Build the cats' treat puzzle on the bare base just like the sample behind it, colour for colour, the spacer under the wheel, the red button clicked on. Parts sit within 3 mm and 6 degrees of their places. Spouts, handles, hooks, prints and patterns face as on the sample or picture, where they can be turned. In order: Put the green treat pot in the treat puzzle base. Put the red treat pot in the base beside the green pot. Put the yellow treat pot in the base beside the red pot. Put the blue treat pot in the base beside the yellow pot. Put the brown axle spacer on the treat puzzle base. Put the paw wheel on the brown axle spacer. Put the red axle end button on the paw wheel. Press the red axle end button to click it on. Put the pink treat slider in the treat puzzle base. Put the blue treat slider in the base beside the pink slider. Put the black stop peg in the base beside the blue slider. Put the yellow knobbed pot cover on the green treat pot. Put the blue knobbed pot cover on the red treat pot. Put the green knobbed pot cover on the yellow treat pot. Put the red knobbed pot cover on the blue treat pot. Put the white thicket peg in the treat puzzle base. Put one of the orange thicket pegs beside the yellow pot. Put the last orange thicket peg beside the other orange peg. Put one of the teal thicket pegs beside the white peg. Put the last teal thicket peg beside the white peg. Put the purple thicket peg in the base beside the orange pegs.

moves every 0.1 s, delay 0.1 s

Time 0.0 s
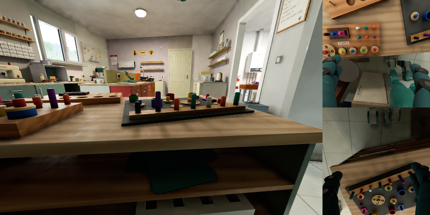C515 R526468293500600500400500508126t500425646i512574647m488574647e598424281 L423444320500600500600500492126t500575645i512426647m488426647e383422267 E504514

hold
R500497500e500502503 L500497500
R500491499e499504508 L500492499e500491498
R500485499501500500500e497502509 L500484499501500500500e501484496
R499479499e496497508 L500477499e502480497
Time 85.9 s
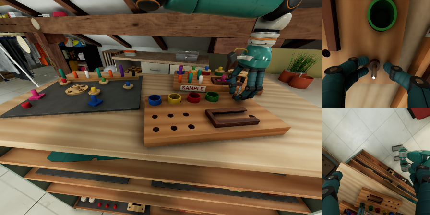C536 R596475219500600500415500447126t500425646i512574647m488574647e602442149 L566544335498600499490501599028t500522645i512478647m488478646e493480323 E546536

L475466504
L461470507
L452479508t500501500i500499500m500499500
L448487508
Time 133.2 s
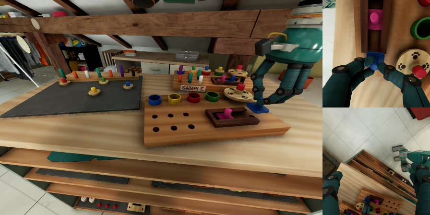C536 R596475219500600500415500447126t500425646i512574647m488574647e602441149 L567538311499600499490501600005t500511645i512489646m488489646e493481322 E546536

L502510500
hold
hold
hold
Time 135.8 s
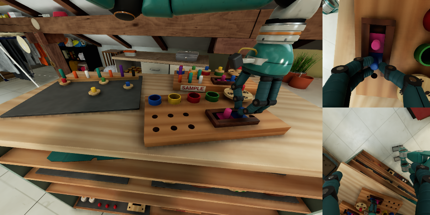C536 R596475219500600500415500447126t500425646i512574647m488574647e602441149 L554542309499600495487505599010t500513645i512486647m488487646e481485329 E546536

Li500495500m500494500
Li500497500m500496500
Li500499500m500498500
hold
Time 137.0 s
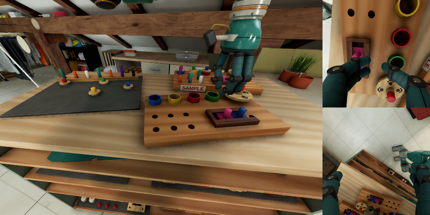C536 R596475219500600500415500447126t500425646i512574647m488574647e602441149 L541533322499600496487504599020t500519646i512482647m488482646e469479335 E546536

L461500538500501500500
L461500537501501500500
L461500538
L461501538
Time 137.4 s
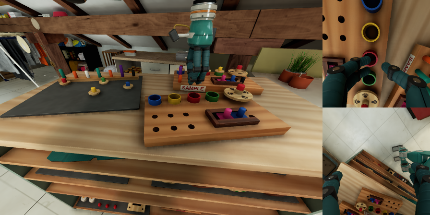C536 R596475219500600500415500447126t500425646i512574647m488574647e602441149 L521533341500600496488504599020t500519646i512482647m488482646e446475339 E546536

L461500538501500500500
L462500537
L461500537
L461500538
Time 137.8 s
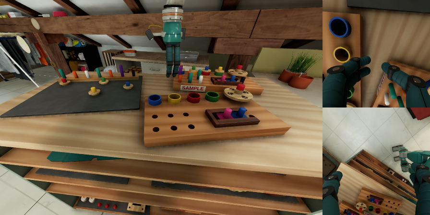C536 R596475219500600500415500447126t500425646i512574647m488574647e602441149 L504533358500600497488503599020t500519646i512482647m488482646e432472338 E546536

L461500538501501500500
L461500538
L461499537
L462499538501500500500
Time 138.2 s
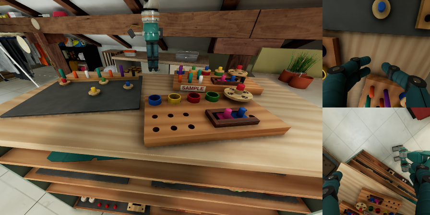C536 R596475219500600500415500447126t500425646i512574647m488574647e602441149 L487533375501600497489503599020t500519646i512482647m488482646e423468337 E546536

L462500538
L461501537501500501500
L462502537
L465506534501500500500
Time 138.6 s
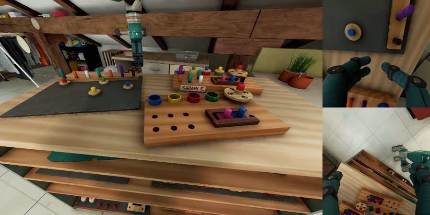C536 R596475219500600500415500447126t500425646i512574647m488574647e602441149 L470534391501600498489502599020t500519646i512482647m488482646e420468336 E546536

L474510526
L485513516
L493512508
L497506502501500501500
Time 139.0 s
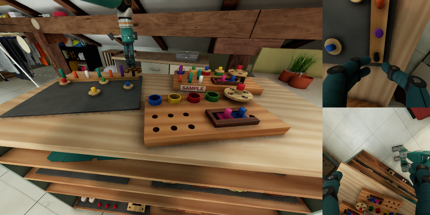C536 R596475219500600500415500447126t500425646i512574647m488574647e602441149 L462539399502600498489502599020t500519646i512482647m488482646e422471336 E546536

hold
hold
hold
L501504500
L501509500
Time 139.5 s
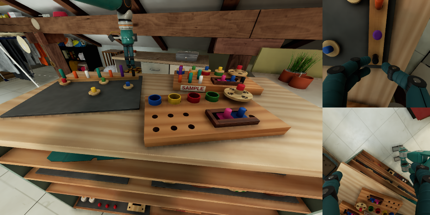C536 R596475219500600500415500447126t500425646i512574647m488574647e602441149 L462539399501600499489501599020t500519646i512482647m488482646e422471336 E546536

L501513500
L501513501t500496500i500504500m500504500
L501511500t500495500i500505500m500505500
L501508500t500495500i500505500
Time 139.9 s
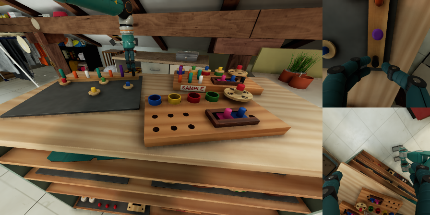C536 R596475219500600500415500447126t500425646i512574647m488574647e602441149 L463545399501600499489501599017t500517646i512483647m488483647e423474336 E546536

Lt500495500i500505500m500505500
L500501500t500495500i500505500m500505500
Lt500495500i500505500m500505500
Lt500499499i500501499m500501499
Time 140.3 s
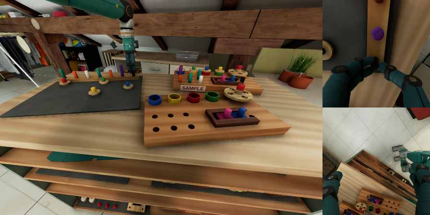C536 R596475219500600500415500447126t500425646i512574647m488574647e602441149 L463546399501600499489501599008t500512646i512488647m488487647e424474336 E546536

L500499500t500495497i500504498m500503498
L500497500t500492496i500506497m500505497
L500490500t500489495i500508497m500507497
L501483499t500490496
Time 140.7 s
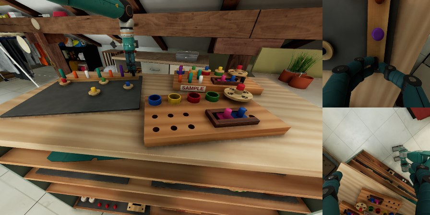C536 R596475219500600500415500447126t500425646i512574647m488574647e602441149 L463545399501600499489501599006t500511645i512489647m488488646e423473336 E546536

L506476495t500491496
L513472488
L525476478500502500500
L535483470500504500500
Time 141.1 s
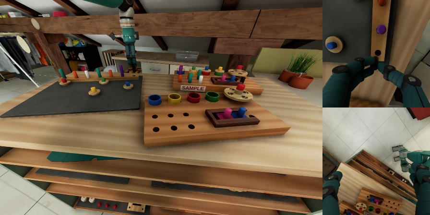C536 R596475219500600500415500447126t500425646i512574647m488574647e602441149 L467534396501600500489501599005t500511645i512489646m488489646e421468336 E546536

L540491465500507500500
L541496464499509500500
L541499464499508500500
L542500464499507500500
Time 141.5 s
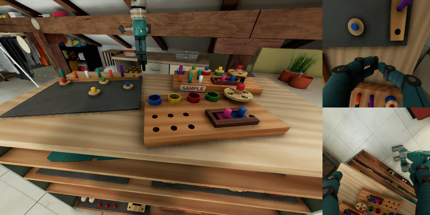C536 R596475219500600500415500447126t500425646i512574647m488574647e602441149 L484531380500600499500501600005t500510645i512489646m488489646e423468337 E546536

L541500464499506500500
L541500464500506499500
L541500464500506499500e524504504
L542500464499506500500
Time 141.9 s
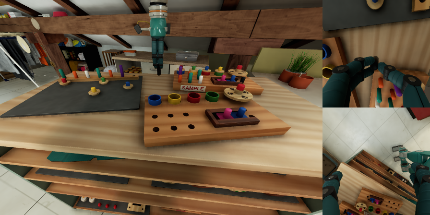C536 R596475219500600500415500447126t500425646i512574647m488574647e602441149 L502531364500600500510500600005t500510645i512489646m488489646e433470339 E546536

L542500465499506500500
L541501465500506500500
L541500464500506500500
L541499464500506500500
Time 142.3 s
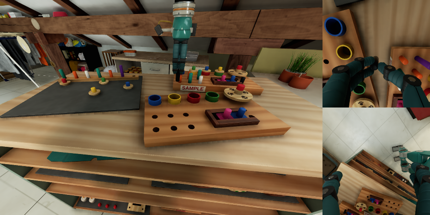C536 R596475219500600500415500447126t500425646i512574647m488574647e602441149 L520531349500600499519501598005t500510645i512489646m488489646e447474339 E546536

L542499464500507499500
L541500465499507499500
L541500465499506500500
L541500465500506500500
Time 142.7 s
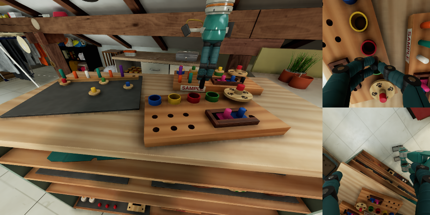C536 R596475219500600500415500447126t500425646i512574647m488574647e602441149 L538530333500600499529501596005t500510645i512489646m488489646e465477336 E546536

L540501466500508500500
L536502470500509500500
L529503476500506500500
L522505480500503499500
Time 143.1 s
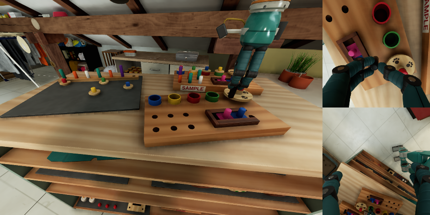C536 R596475219500600500415500447126t500425646i512574647m488574647e602441149 L555531319499600499540501592005t500510645i512489646m488489646e482477330 E546536

L519508483
L517511486
L512514490
L507514494
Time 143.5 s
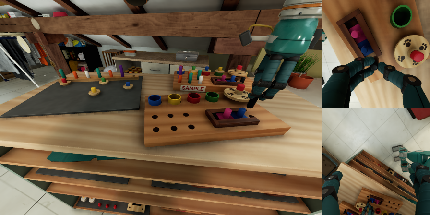C536 R596475219500600500415500447126t500425646i512574647m488574647e602441149 L563535312500600499541501591005t500510645i512489646m488489646e489480325 E546536

L502509498
L500503500
L500501500
hold
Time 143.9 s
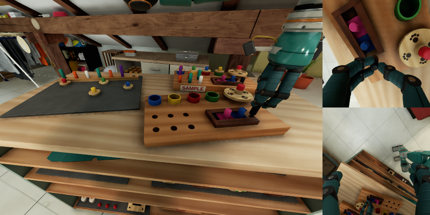C536 R596475219500600500415500447126t500425646i512574647m488574647e602441149 L564538310500600499541501591005t500510645i512489646m488489646e490481325 E546536

Lt500491496i500509496m500508497
L501501500499500501500t500490496i500510496
L502502500m500509497
L503502500498500501500
L502502500498500501500t500489495m500508497
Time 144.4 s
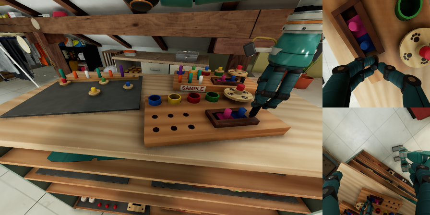C536 R596475219500600500415500447126t500425646i512574647m488574647e602441149 L565539310499600498541502591005t500511645i512489646m488489646e491481324 E546536

L501504500499500501500
L501506500
L500508500
L499510500
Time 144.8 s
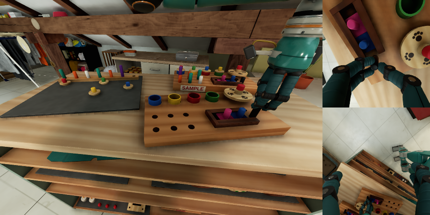C536 R596475219500600500415500447126t500425646i512574647m488574647e602441149 L565541310498600496541504591004t500511645i512489646m488489646e491482323 E546536

L499512500
L499513500
L499511500
hold
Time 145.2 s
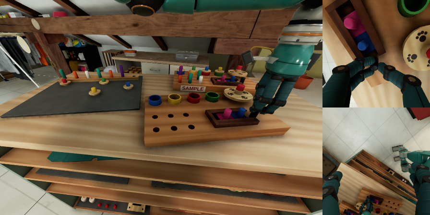C536 R596475219500600500415500447126t500425646i512574647m488574647e602441149 L565544310498600496541504591004t500510645i512489646m488489646e491484323 E546536

hold
hold
L500503500t500492497i500507497m500506498
L501501500t500497499i500502499m500502499
Lt500501500i500499500m500499500
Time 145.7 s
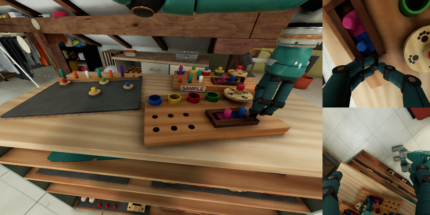C536 R596475219500600500415500447126t500425646i512574647m488574647e602441149 L565544310498600496541504591005t500511645i512489646m488489646e492483323 E546536

Lt500502500i500498500m500498500
Lt500503500i500497500m500497500
Lt500504500i500496500m500496500
Lt500506500i500494500m500494500
Li500494501m500495501
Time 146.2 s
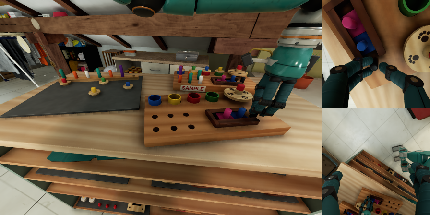C536 R596475219500600500415500447126t500425646i512574647m488574647e602441149 L565544310498600496541504591014t500515645i512485646m488484646e492484323 E546536

Li500497501m500498501
L500499499
L500492500
L497484501t500502501m500499500
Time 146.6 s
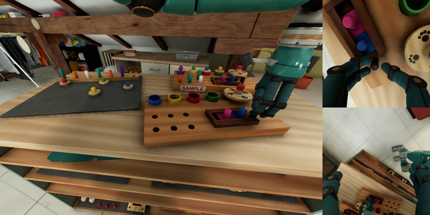C536 R596475219500600500415500447126t500425646i512574647m488574647e602441149 L565543310498600496541504591020t500518645i512481647m488482647e492483323 E546536

L482480506500499500500
L466481510i500499500
L454489515500495500500
L448497517500492500500
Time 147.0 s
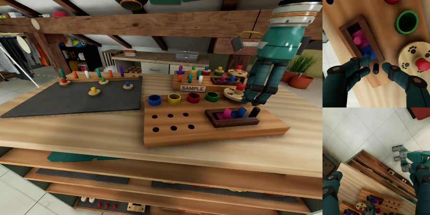C536 R596475219500600500415500447126t500425646i512574647m488574647e602441149 L553535314499600497538503593022t500520646i512481647m488481647e479480331 E546536

L447501517500492501500
L448501517500494501500
L447502517500495500500
L447502516500494500500
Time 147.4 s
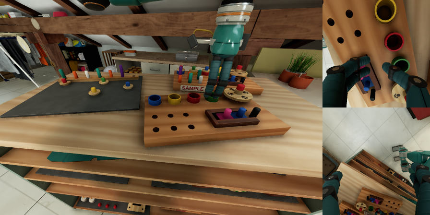C536 R596475219500600500415500447126t500425646i512574647m488574647e602441149 L529536322499600497528503596022t500520646i512481647m488481647e455479338 E546536

L447501516500494501500
L447501517500494501500
L448502517500494500500
L448502517500494500500
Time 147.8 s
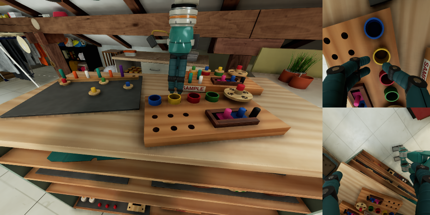C536 R596475219500600500415500447126t500425646i512574647m488574647e602441149 L506536330500600498518502598022t500520646i512481647m488481647e431474338 E546536

L448501517500495500500
L448501517500495501500
L448501517500494501500
L447501517500494500500
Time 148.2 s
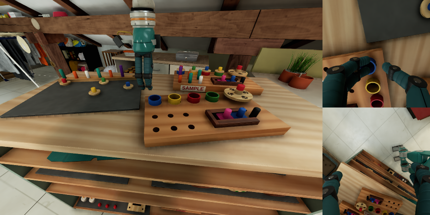C536 R596475219500600500415500447126t500425646i512574647m488574647e602441149 L483537338500600498510502600022t500520646i512481647m488481647e410462332 E546536

L448501517501495500500
L448501517501495500500
L448501517500494500500
L448501517500494500500
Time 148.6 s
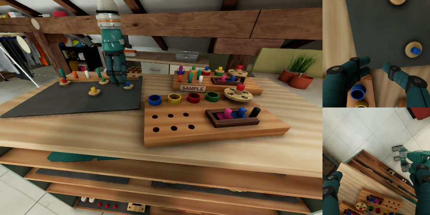C536 R596475219500600500415500447126t500425646i512574647m488574647e602441149 L460537345501600499501501600022t500520646i512481647m488481647e397445321 E546536

L448502517500494500500
L448502517500493500500
L452505516500494500500
L458508514501495500500
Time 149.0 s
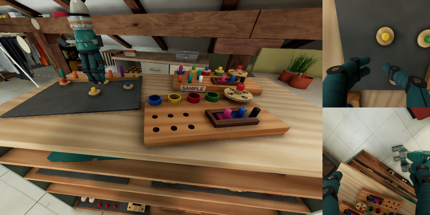C536 R596475219500600500415500447126t500425646i512574647m488574647e602441149 L438539353501600499492501600022t500520646i512481647m488481647e394433313 E546536

L472512510
L484514505500499501500
L494510502
hold
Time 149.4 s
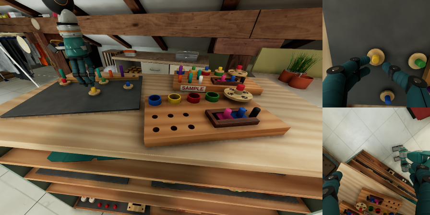C536 R596475219500600500415500447126t500425646i512574647m488574647e602441149 L429544356501600499489501599022t500520646i512481647m488481647e394433313 E546536

hold
hold
L500507500
L500513500t500495500i500505500m500505500
L500514500t500494500i500506500m500506500
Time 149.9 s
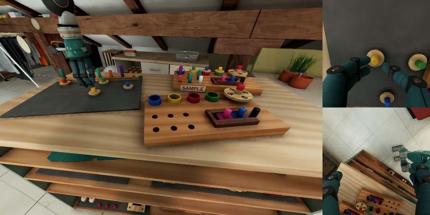C536 R596475219500600500415500447126t500425646i512574647m488574647e602441149 L429546356501600500489501599022t500520646i512481647m488481647e394435314 E546536

L500511500t500494500i500506500
L500506500t500494500i500506500m500506500
L500502500t500494500i500506500m500506500
Lt500500499i500506500m500501500
